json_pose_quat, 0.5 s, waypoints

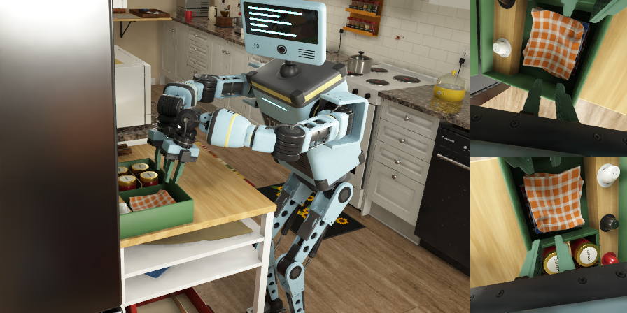R 651 58 142, 19 10 -98, 98 2 19, 22. L 664 168 146, 28 -4 -96, -96 -1 -28, 22. Base. Camera 1272 1506 848, -49 -78 -39, -86 51 6
{"right": {"position": [0.651, 0.058, 0.142], "rotation": [0.032, 0.694, 0.712, 0.103], "gripper": 0.022}, "left": {"position": [0.664, 0.168, 0.146], "rotation": [0.088, -0.701, 0.699, -0.116], "gripper": 0.022}, "base": [0.000, 0.000, 0.000]}

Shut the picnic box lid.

{"right": {"position": [0.620, 0.022, 0.169], "rotation": [0.022, 0.638, 0.762, 0.107], "gripper": 0.025}, "left": {"position": [0.679, 0.179, 0.203], "rotation": [0.203, -0.695, 0.667, -0.176]}}
